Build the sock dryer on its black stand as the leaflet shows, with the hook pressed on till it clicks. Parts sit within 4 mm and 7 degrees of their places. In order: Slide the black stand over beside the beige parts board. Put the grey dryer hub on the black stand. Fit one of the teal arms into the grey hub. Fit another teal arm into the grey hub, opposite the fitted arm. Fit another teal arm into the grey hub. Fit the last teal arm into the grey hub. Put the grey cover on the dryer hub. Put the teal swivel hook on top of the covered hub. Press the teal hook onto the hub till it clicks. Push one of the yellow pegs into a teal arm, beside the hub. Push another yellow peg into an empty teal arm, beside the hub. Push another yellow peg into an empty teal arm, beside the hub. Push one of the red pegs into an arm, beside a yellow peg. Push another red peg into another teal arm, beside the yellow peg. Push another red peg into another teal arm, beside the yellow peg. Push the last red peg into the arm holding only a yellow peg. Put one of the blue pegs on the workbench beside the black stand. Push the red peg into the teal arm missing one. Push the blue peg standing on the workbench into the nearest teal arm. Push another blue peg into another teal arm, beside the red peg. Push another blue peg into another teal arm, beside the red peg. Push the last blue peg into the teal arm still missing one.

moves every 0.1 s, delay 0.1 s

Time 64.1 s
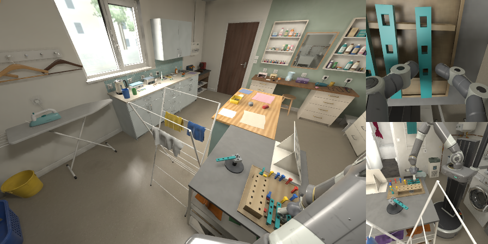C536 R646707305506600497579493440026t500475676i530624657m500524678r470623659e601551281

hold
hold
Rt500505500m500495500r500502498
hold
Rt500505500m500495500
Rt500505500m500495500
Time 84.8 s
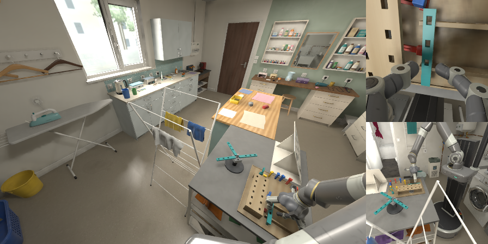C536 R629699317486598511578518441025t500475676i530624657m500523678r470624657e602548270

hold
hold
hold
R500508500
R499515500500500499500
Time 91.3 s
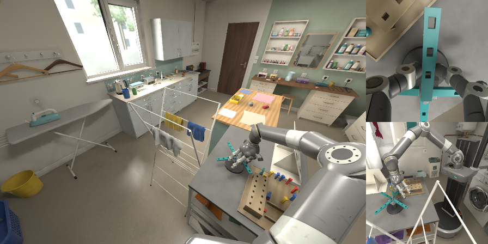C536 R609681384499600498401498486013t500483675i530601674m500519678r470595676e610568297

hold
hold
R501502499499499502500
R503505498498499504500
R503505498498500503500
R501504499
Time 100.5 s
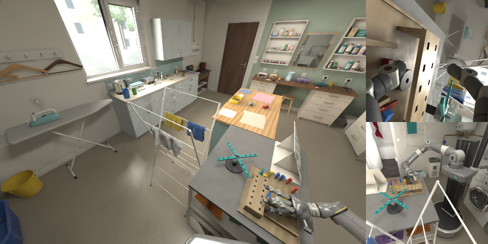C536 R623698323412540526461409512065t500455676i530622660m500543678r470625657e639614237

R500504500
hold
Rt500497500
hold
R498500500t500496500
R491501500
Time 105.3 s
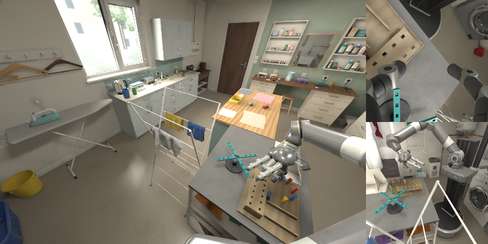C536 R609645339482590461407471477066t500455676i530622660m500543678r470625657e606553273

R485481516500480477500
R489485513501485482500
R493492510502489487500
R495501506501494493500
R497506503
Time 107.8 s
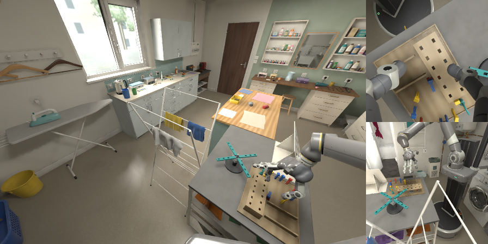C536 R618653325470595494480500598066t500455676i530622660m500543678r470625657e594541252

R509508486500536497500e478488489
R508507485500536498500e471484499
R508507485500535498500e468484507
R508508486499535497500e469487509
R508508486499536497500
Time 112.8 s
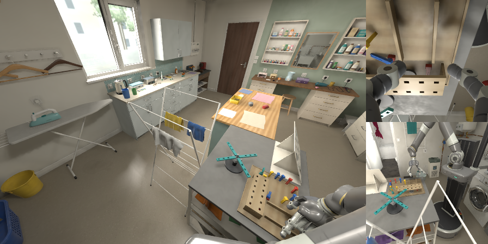C536 R637686308480597516437500422066t500455676i530622660m500543678r470625657e596543265

hold
R499499504496506502500t500496500m500504500
R498498507492514505500t500494500m500506500e502503512
R497497512488521509500e506507517
R496496513486527513500
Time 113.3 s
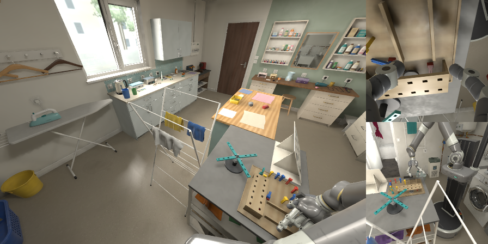C536 R636685311475596510423486437075t500450676i530621660m500548678r470625657e598545269

R496496514486529516500
R496496514488529518500
R496496513490529520500e515520522
R495496512493530521500e511520529
R494497513496530521500e510521529
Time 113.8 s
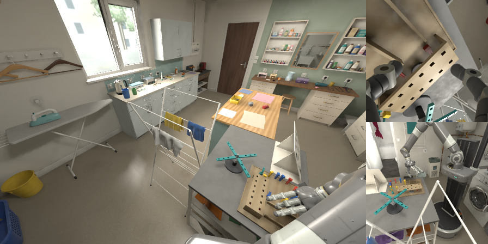C536 R633682318447584512415448493077t500449676i530622660m500549678r470625657e604554283

R494497513498529521500e510521526
R495497511502529522500e510522523
R495497511505530521500e509522520
R494498511507530520500e510518510
R493498510509528518500e513512497
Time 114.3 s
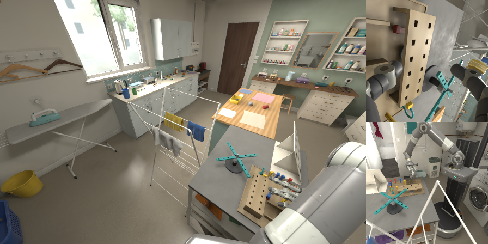C536 R629679326435558549451419531077t500449676i530621660m500549678r470625657e609565294

R495499507510523514500
R496502505508518510500
R496506505505511506500
R497509504
R499507502
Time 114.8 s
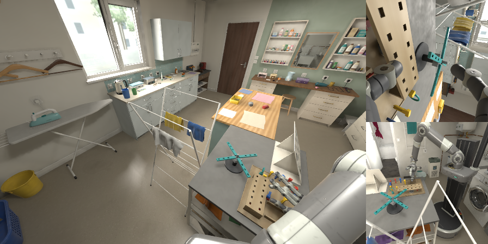C536 R627681330443541571475409532077t500449676i530622660m500549678r470625657e615570292

hold
hold
hold
R500508500
R500517500
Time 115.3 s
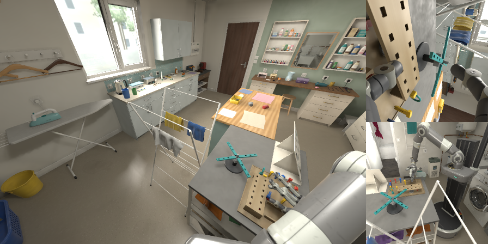C536 R627683330443541571475409532077t500449676i530622660m500549678r470625657e615571292

R500522500
R500523500
R500524499
R500522500
R496515505
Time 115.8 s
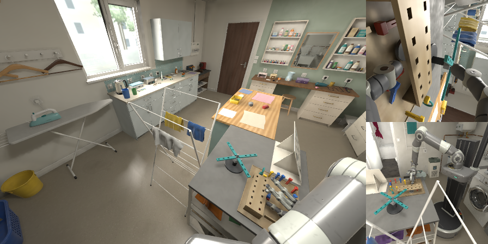C536 R627696330443540571475409532077t500449676i530622660m500549678r470625657e621582294

R492508510
R488503514
R486500517e492495509
R485499518
R486500517
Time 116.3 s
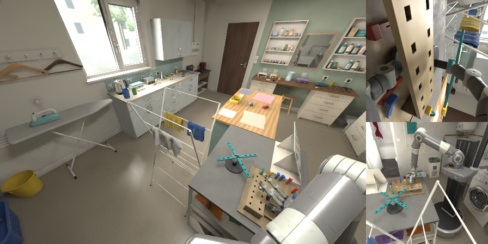C536 R621698338443541571475409532077t500449676i530622660m500549678r470625657e618581300

R488502514
R492503511
R496505505
R499505501
R500503500
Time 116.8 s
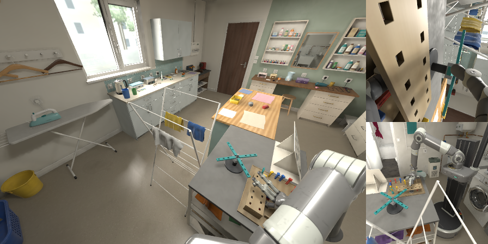C536 R617700343443541571474409532075t500451675i530622660m500549678r470625657e616582303

hold
Rt500496501
hold
R500501499t500495501
R503502494t500494501
R508502487t500493501
R511501482
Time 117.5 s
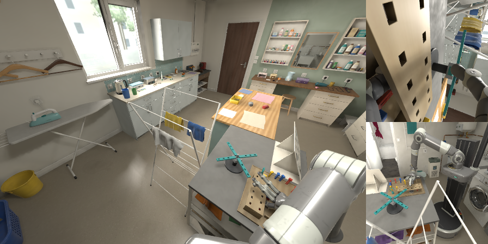C536 R618700341443541571474409532073t500453676i530622660m500549678r470625657e617583302

R512501481t500491500
R512501480t500491500
R511502480t500490500
R510502479t500490500
R510502479t500489500
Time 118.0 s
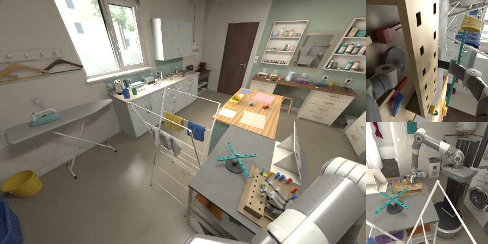C536 R624700331443541572475409532074t500452676i530622660m500549678r470625657e622584296

R511502480
R513502482t500488500
R515502483
R516502484t500487500
R517502485e509506485
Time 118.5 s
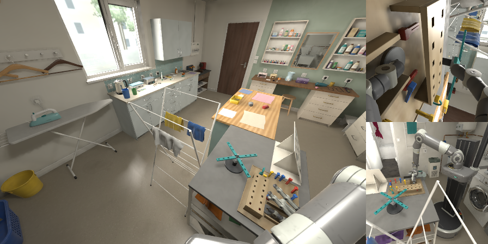C536 R631700322443541572475409532075t500451676i530622660m500549678r470625657e626586289

R518502485t500486499
R518502485
R518503486t500486499
R517503486
R516503487t500486500
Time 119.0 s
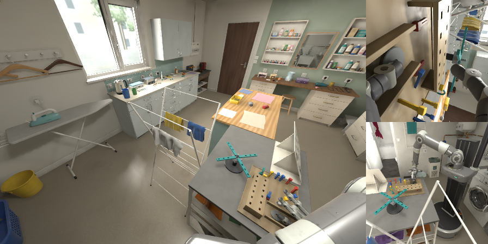C536 R642699314443541571475409532075t500450675i530622660m500549678r470625657e630589283

R513503490t500485500
R509502493
R504495495
R502488497t500485500
R501482499t500489500
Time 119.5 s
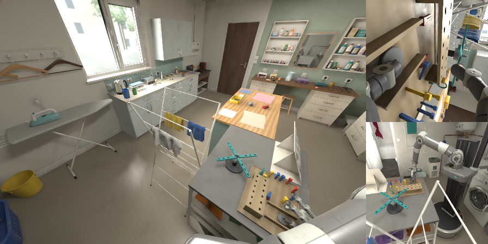C536 R645698311443541571475409532083t500443676i530622660m500549678r470625657e630588280

R500479500t500501501
R499483500t500510501
R500489500t500511500
R500495500t500509500
R500498500
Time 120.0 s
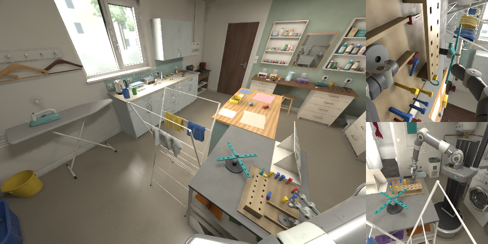C536 R645689311443541571474409532081t500445676i530622660m500549678r470625657e627582280

hold
hold
hold
R500495500
R500491500
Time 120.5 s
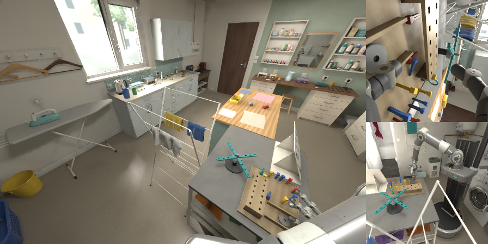C536 R645688311443541572475409532077t500448676i530621660m500549678r470625657e627582280

R500491500
R499494500
R500497500
hold
hold
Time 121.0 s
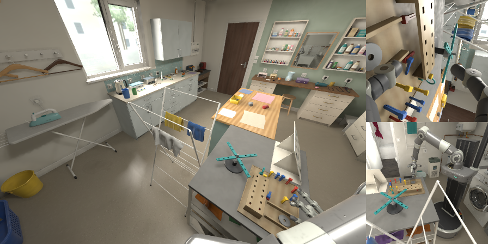C536 R645685311443541571475409532077t500448676i530622660m500549678r470625657e626580280

hold
Rt500498501m500502501
Rt500488503m500512502
Rt500477504m500526503
Rt500468501m500535500
Rt500471497m500529497
Rt500482497
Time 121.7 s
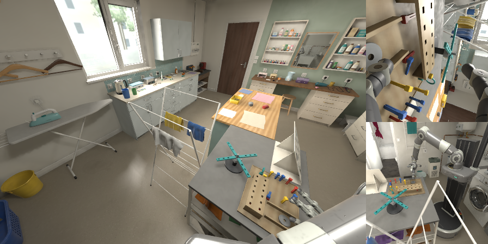C536 R645686311443541571475409532136t500422680i530622660m500581681r470625657e626580280

Rt500488496
Rt500494498
Rt500497499
R500496500500498499500t500508500i500503497m500492500
R500490501499494499500t500512500m500488500
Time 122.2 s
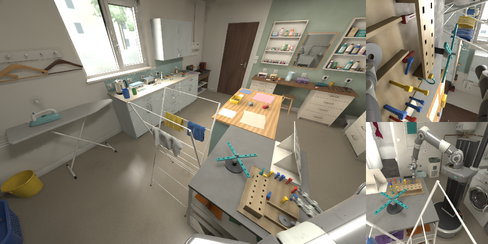C536 R645685311443541571474409532153t500407676i530621660m500590678r470625657e626579280

R501487502496486497500t500511500m500489500
R501490503494476493500t500508499m500489500e495496509
R502493503493470491500t500507499m500489499e495499512
R502494503494470491500t500507499m500489499
R501495503496475493500t500507500m500489500
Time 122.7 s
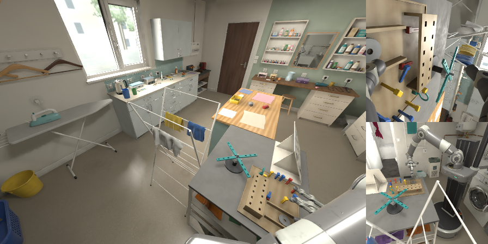C536 R646680311426553541453416525123t500423676i530621661m500570678r470625657e623577285

R500496503497481494500t500507500m500487500
R500498501498485495500t500508500m500487501
R500500501499485495500t500508500m500488500
R500503502499481494500t500509500m500488498
R499504503499474491500t500509500m500488493
